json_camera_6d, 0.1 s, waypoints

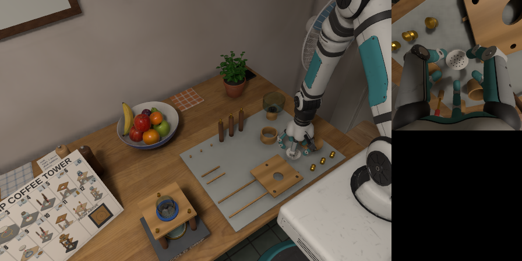R 406 66 1091, 10 67 73, -68 -49 55, 71, tips 0 -44 146, 41 -13 146, 26 35 147, -25 35 146, -42 -13 146. Base. Camera 949, -10 -67 -73
{"arm": {"position": [0.406, 0.066, 1.091], "rotation": [-0.727, 0.553, -0.407, -0.678, -0.489, 0.548], "gripper": 0.071, "thumb": [0.000, -0.044, 0.146], "index": [0.041, -0.013, 0.146], "middle": [0.026, 0.035, 0.147], "ring": [-0.025, 0.035, 0.146], "little": [-0.042, -0.013, 0.146]}, "base": [0.000, 0.000, 0.000]}

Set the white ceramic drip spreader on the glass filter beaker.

{"arm": {"position": [0.405, 0.066, 1.091], "rotation": [-0.728, 0.554, -0.404, -0.677, -0.490, 0.548], "gripper": 0.071, "thumb": [0.000, -0.043, 0.146], "index": [0.041, -0.014, 0.147], "middle": [0.026, 0.036, 0.147], "ring": [-0.025, 0.035, 0.146], "little": [-0.041, -0.014, 0.146]}, "base": [0.000, 0.000, 0.000]}
